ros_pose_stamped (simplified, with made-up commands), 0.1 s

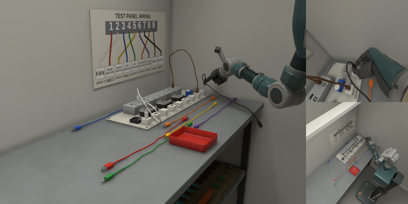R 564 -546 85, 78 0 -63, 0 -100 0, 1, tips 16 35 124, 16 57 125, 7 45 63, -10 43 56, -22 42 51. Base. Camera 13 854 399, 51 -81 -28, -85 -53 1
pose: {position: {x: 0.5642, y: -0.5460, z: 0.0852}, orientation: {x: 0.902, y: 0.000, z: 0.433, w: 0.001}}
gripper: {position: 0.0006}
thumb: {thumb_x: 0.0156, thumb_y: 0.0354, thumb_z: 0.1237}
index: {index_x: 0.0162, index_y: 0.0572, index_z: 0.1249}
middle: {middle_x: 0.0068, middle_y: 0.0449, middle_z: 0.0628}
ring: {ring_x: -0.0101, ring_y: 0.0430, ring_z: 0.0558}
little: {little_x: -0.0220, little_y: 0.0423, little_z: 0.0507}
base: {forward: 0.0000, left: 0.0000, turn_left: 0.000}

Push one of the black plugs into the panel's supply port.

pose: {position: {x: 0.5774, y: -0.5454, z: 0.0691}, orientation: {x: 0.900, y: 0.000, z: 0.437, w: 0.002}}
gripper: {position: 0.0000}
thumb: {thumb_x: 0.0178, thumb_y: 0.0473, thumb_z: 0.1197}
index: {index_x: 0.0178, index_y: 0.0460, index_z: 0.1205}
middle: {middle_x: 0.0068, middle_y: 0.0448, middle_z: 0.0627}
ring: {ring_x: -0.0102, ring_y: 0.0433, ring_z: 0.0556}
little: {little_x: -0.0217, little_y: 0.0423, little_z: 0.0506}
